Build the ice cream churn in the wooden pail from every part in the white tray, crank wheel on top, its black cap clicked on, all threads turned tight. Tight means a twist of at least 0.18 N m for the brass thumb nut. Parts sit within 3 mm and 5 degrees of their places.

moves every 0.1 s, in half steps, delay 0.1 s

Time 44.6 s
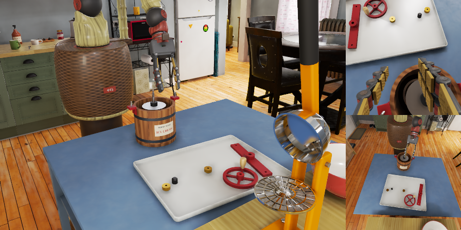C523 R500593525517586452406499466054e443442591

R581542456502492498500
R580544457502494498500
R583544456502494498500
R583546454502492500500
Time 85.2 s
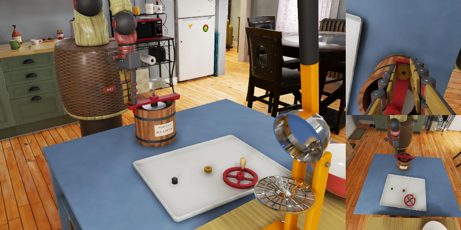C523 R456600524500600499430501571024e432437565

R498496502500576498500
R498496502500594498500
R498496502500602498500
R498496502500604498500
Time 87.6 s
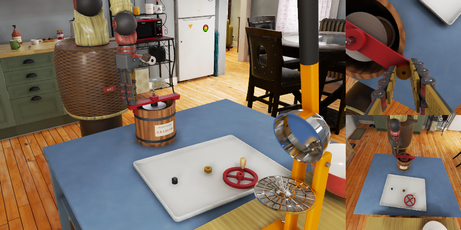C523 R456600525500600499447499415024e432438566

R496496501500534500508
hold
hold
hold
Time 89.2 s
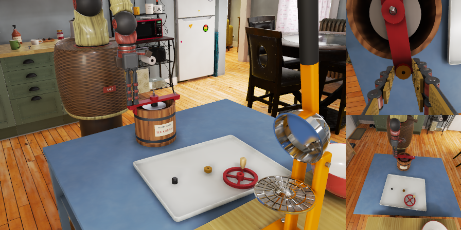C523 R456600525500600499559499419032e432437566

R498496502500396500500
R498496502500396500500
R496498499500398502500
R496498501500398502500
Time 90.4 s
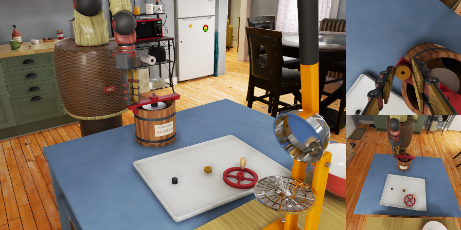C523 R456600524501600499508501600032e431437566

R496498501500396502500
R498496502500400500500
R498496502500416500500
R498496500500436500500
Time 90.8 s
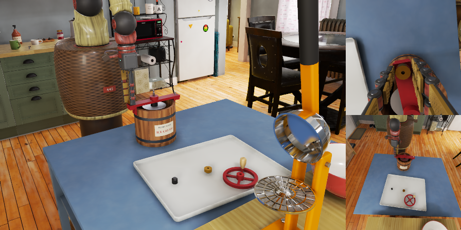C523 R456600525500600499441501580032e431437566

R498498500500466500500
R498498502500490500500
hold
hold
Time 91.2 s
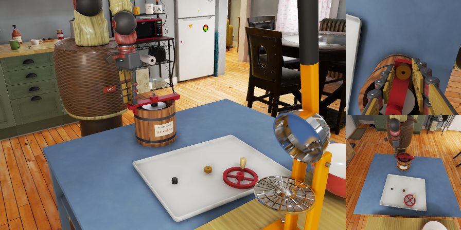C523 R456600525500600500429500570032e432437566

R498496500500500500487
hold
hold
hold
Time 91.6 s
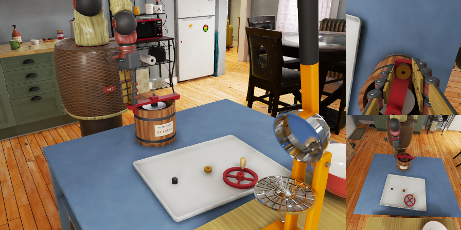C523 R456600524500600500429500570032e432437566

hold
hold
hold
hold
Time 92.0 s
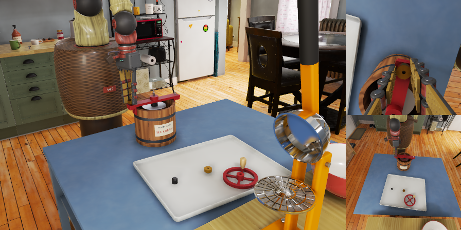C523 R456600524500600500429500570024e432437566

hold
R496498501500500500492
R496498501500504500500
R496498501498524500500
R496498501498548498500
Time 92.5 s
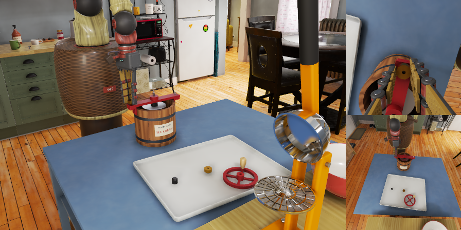C523 R456600524500600499431500573024e432437566

R498498502500574498500
R498498502500594500500
R498498502500602500500
R498498502500604498500
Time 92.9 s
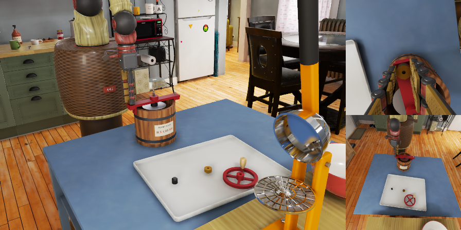C523 R456600524500600499483501599024e432437566

R497498504500604498500
R497498504500604500500
R497498504500604500500
R498498502500604498500
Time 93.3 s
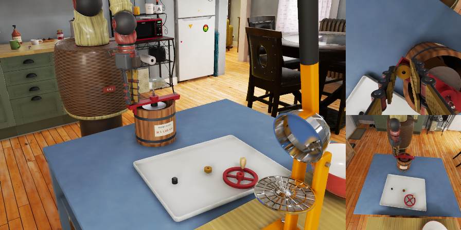C523 R456600524500600499558501582024e432437566

R498498502500604498500
R500498502500604500500
R500498502500604500500
R500498502498604498500
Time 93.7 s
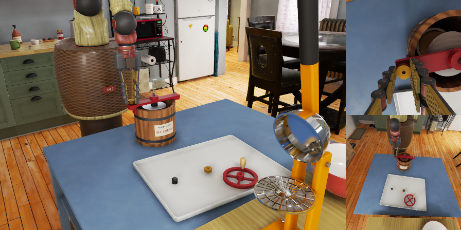C523 R456600524499600499598501518024e432438566

R500498502498604500500
R500498502500604500500
R500498500500604498500
R498498500500604498500
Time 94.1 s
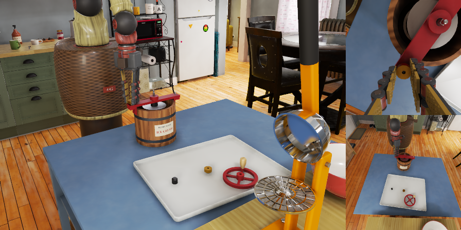C523 R456600525499600499583500444024e432438566

R498498500498604498500
R498498500498604500500
R498498500498604500500
R498498500498604500500
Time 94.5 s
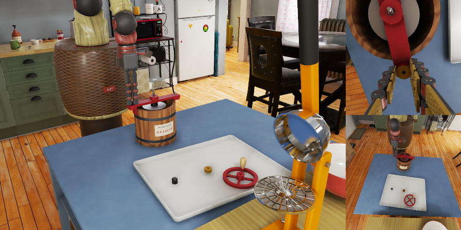C523 R456600525499600500519500402024e431438566

R498498500498604498500
R498498500498600498500
R498498500498584500500
R498498500500564500510
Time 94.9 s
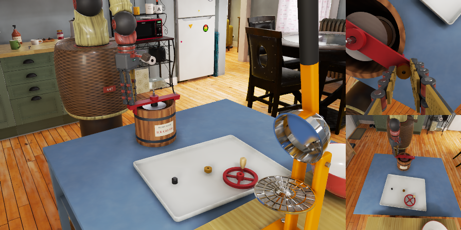C523 R456600525500600500442500419024e431438566

R496498499500536500508
hold
hold
hold
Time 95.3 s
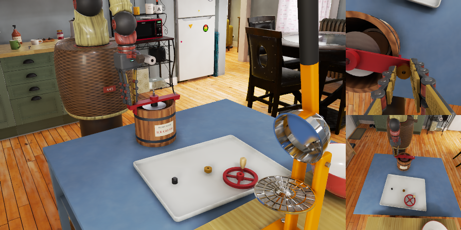C523 R456600524500600500429500429024e431438566

hold
R497496504500496500500
R497496504500476500500
R498496502498450500500
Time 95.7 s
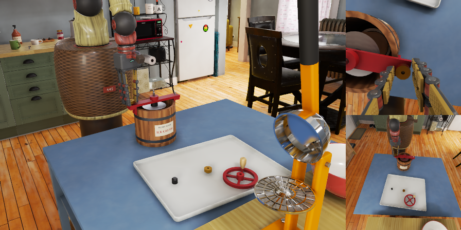C523 R456600524500600500432500427032e431438567

R498498502500422500500
R498498502500402500500
R498498500500396500500
R498496502500394500500
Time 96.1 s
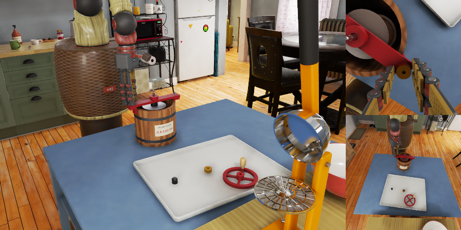C523 R456600524500600500496500400032e431438567

R498496502500394500500
R498496502500394500500
R498496502500392500500
R498496502500392500500
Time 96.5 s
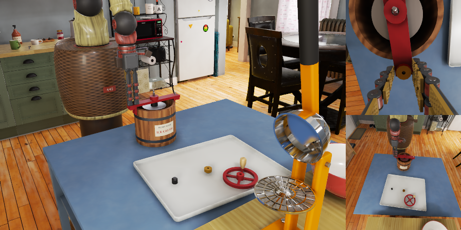C523 R456600525500600499569500428032e431438567

R496498501500394500500
R496498499500394500500
R498498500500394502500
R498496502500394502500
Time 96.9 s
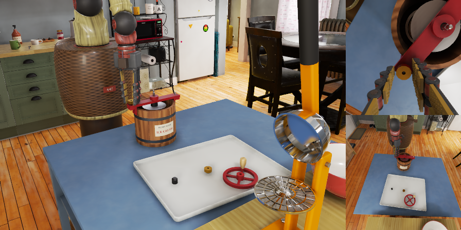C523 R456600524500600499599500489032e431438567

R498496502500392500500
R498496502500392500500
R496496501500394500500
R498498500500396500500
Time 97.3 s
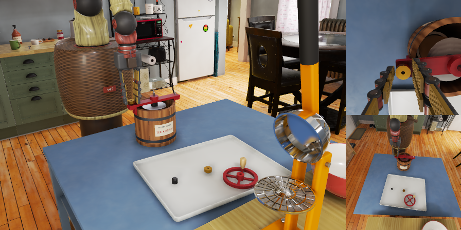C523 R456600525500600499577501564032e431438567

R498498500500414500500
R498496502500436500500
R498496502500464500500
hold
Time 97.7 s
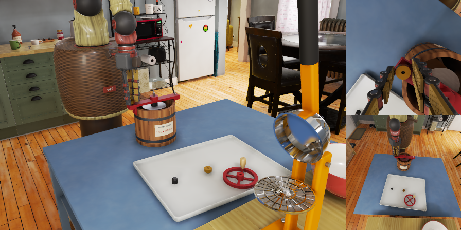C523 R456600525500600499528501596032e431438567

hold
R498496502500500500481
hold
hold
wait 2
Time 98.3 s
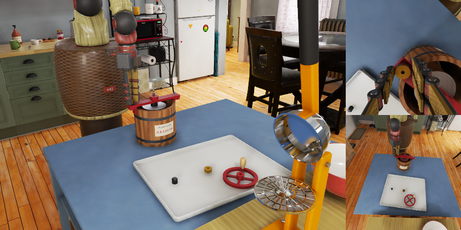C523 R456600525500600499527501596030e431438567

R496498499
hold
R498498502
hold
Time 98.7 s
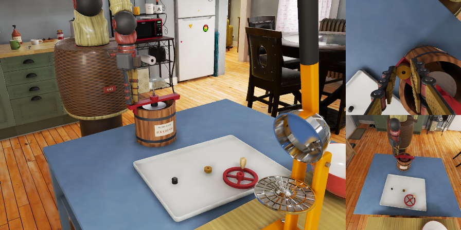C523 R456600524500600499527501596024e431438567

hold
R498498502500504500500
R498498502500524500500
R498498502500548500500
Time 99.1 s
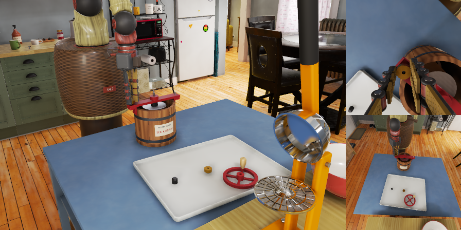C523 R456600524500600499530501595024e431438567

R498498502500572498500
R498498502498590498500
R498498502498600500500
R498498500500602500500
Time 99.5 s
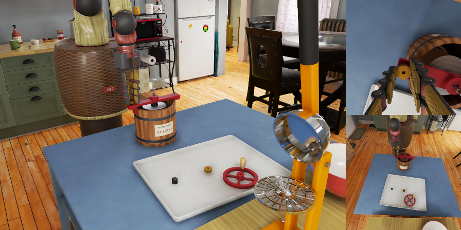C523 R456600525500600499577501563024e431438567

R498498500500602500500
R498498500500602498500
R498498500498602498500
R498498500498598500500
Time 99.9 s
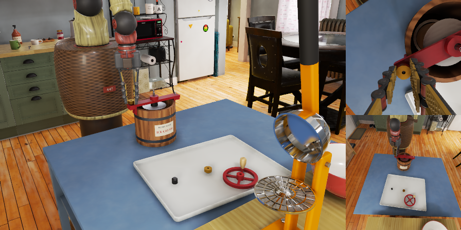C523 R456600525500600499600500492024e431438567

R498498500498586498500
R498498500500574498500
R498498500500568500500
R496498499500562500500
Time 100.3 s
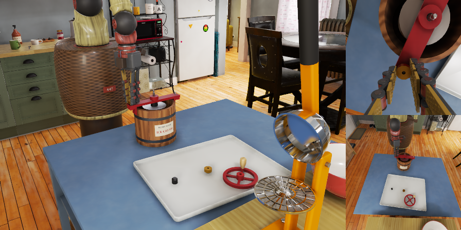C523 R456600525500600499577500436024e431438567

R496498499498538500500
hold
hold
hold
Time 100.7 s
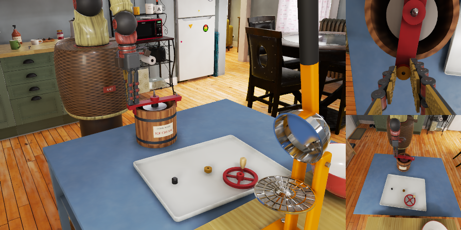C523 R456600524499600499560500420024e431438567

R498498502500502498510
hold
hold
hold
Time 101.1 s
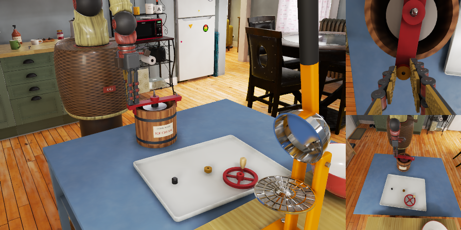C523 R456600524500600500560500420027e431438567

hold
hold
hold
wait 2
R496496499500488500500
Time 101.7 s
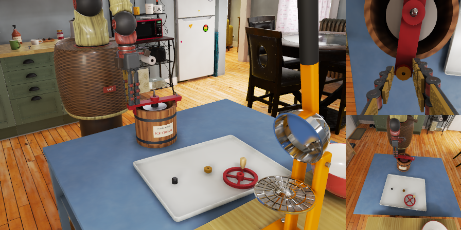C523 R456600525500600499560500420034e431438567

R495496497500478500500
R496498499500474500500
R496498501500476500500
R498496502500486500500
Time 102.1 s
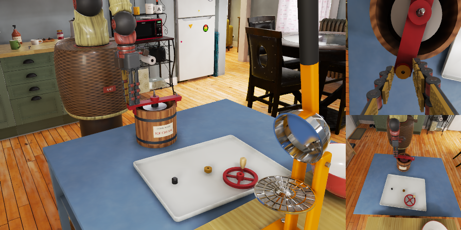C523 R455600524500600499571500430034e431438567

hold
hold
R498498500498500500479
hold
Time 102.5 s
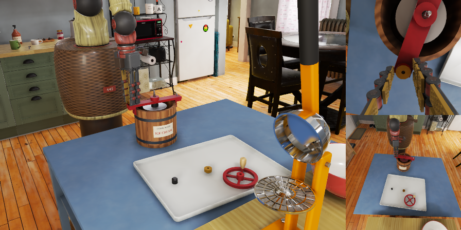C523 R455600524500600499574500433034e431438567

R496498501500500500500
hold
hold
hold
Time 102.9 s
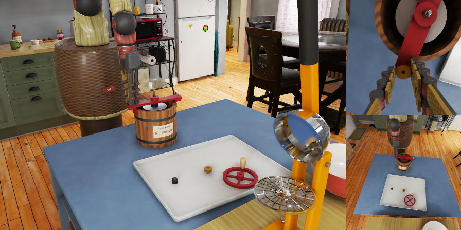C523 R455600524500600499574500433026e431438567

hold
hold
R498496500
hold
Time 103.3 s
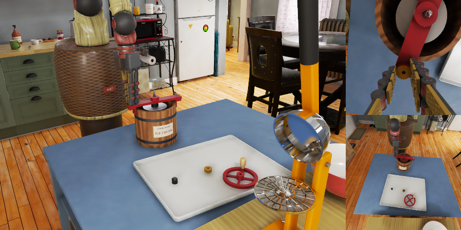C523 R455600524500600499574500433024e431438567

hold
R498496500500506500500
R498496500500514500500
R498496500500518500500
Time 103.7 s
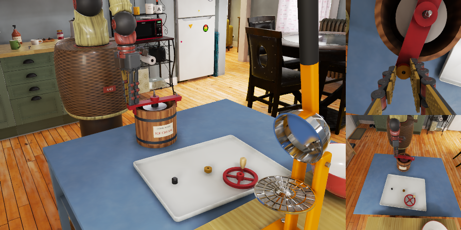C523 R455600524500600499572500431024e431438567

R498496500498516500500
R496496499498510500500
R496496499
hold
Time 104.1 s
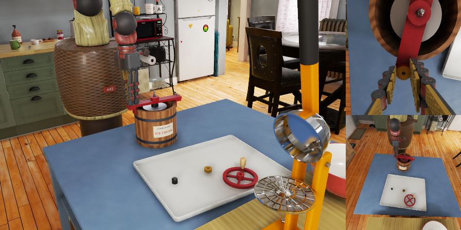C523 R455600524499600499566500425024e431438567

hold
R496496499500510500500
R496496499500518500500
R496496499500520500500
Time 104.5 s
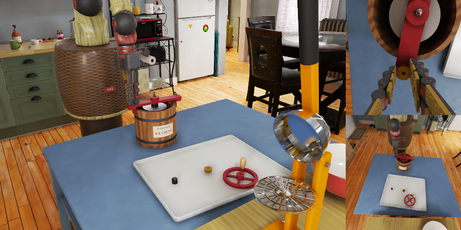C523 R455600524499600499560500420024e431438567

R496496499500518500500
R498496500498514498500
R498496502
hold
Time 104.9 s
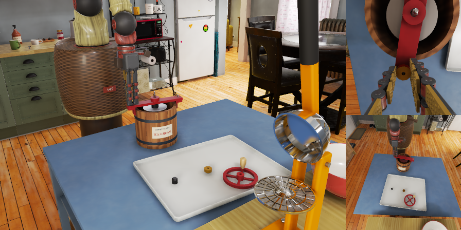C523 R455600524500600499554500416024e431438567

R498496502500500500500
hold
hold
R498496502500500500510
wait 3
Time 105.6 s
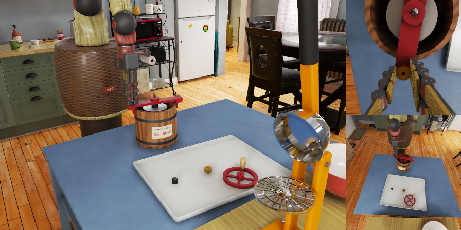C523 R455600524500600499554500416027e431438567

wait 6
R496498501
hold
hold
hold
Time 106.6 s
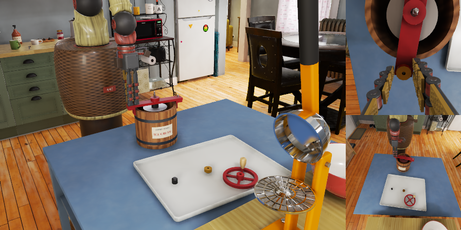C523 R455600524500600499554500416034e431438567

R498476502500500500510
R500458498
R513456488500498500500
R527470477500496500500
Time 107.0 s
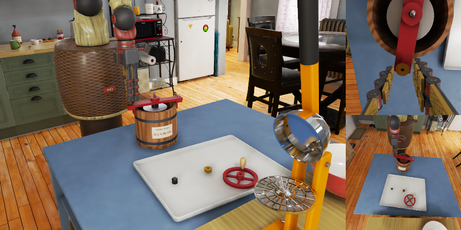C523 R456594523500600499555500416036e429435570

R552490456500488500500
R569508441500478500500
R577522434500472500500
R577528434500470498500
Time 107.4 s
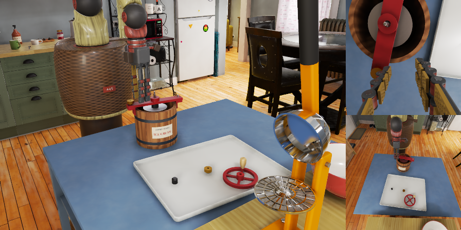C523 R470595511499600499566500425044e437441564

R574534438500470498500
R574536440498470498500
R571538441498470498500
R572540439498470498500
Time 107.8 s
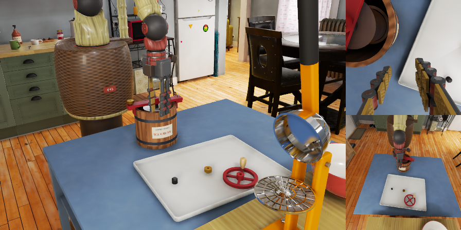C523 R487603497499600500581501442044e448455554

R572544439498470498500
R572548439498470498500
R569550441498470498500
R567552442498470498500
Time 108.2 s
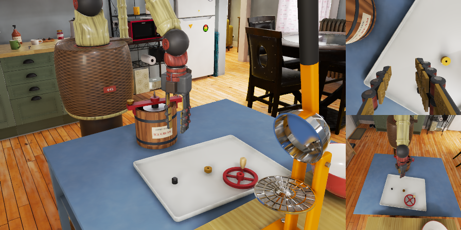C523 R504614484499600501592501462044e457473545

R565554442496470497500
R565556444496470497500
R560558449498474498500
R552558456498480498500
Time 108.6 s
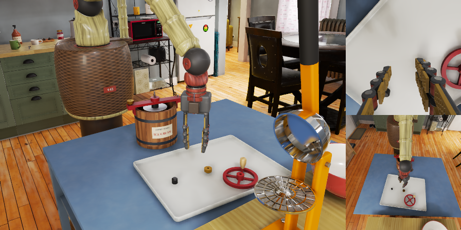C523 R518627472499600500598501482044e465497539

R538546467498486498500
R523530480
R508512491
hold
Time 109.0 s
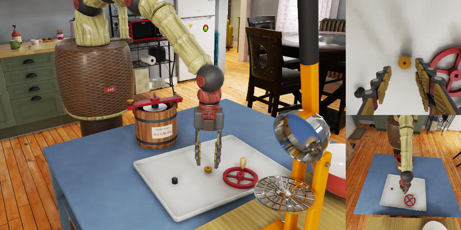C523 R525635466499600500599501488044e467512538

hold
hold
hold
R499512506
